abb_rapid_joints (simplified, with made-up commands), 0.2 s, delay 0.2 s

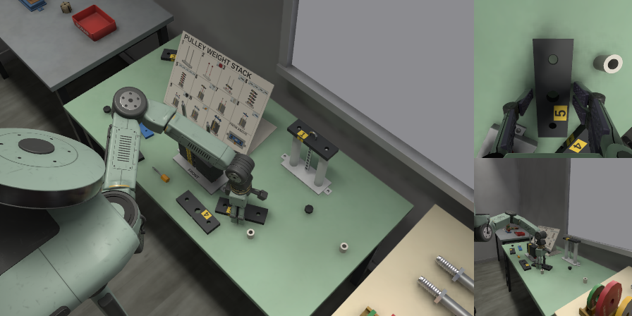R joints -53 105 107 126 88 67 -11, 610 -47 16, 0 -1 -100, -86 -50 0, 71. Torso joints 615. Base. Camera 84 -603 1418, 39 42 -82, 73 -69 -1
MoveAbsJ [-52.9,104.5,106.6,126.2,87.7,67.5,-10.9], v10, fine, tool0;
g_MoveTo 70.8;
Set_torso [615.5];
Set_base [0.0,0.0,0.0];

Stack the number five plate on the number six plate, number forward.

MoveAbsJ [-69.2,99.2,104.2,133.6,93.9,53.8,-4.0], v400, fine, tool0;
Set_base [0.1,-0.1,0.0];
